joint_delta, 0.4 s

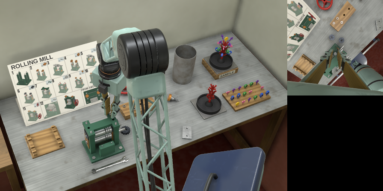R joints 100 21 115 0 43 48, -80 -623 182, 0 0 -100, -52 85 0, 21. Torso joints 33. Base. Camera 411 469 1611, -34 -58 -74, -88 47 4

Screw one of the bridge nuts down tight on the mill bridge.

R501499501500500132500 B500500500
